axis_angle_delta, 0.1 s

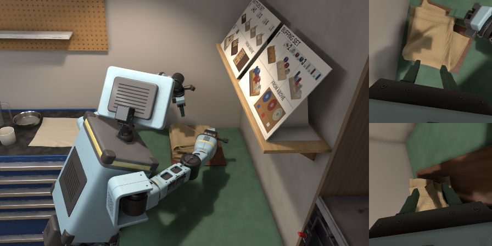R 714 187 74, 50 56 -66, -25 -63 -73, 58. L 558 308 246, 19 -1 -98, -31 -95 -5, 50. Base. Camera -190 -1099 1241, 40 73 -56, 89 -45 4

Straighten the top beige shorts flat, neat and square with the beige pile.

right position: 0.0 0.2 0.1; rotation: 0.83 -0.37 -0.43 1.2; gripper: 5.8
left position: 0.0 0.0 -0.1; rotation: -0.30 -0.56 -0.77 0.1
base: 0.0 0.0 0.0
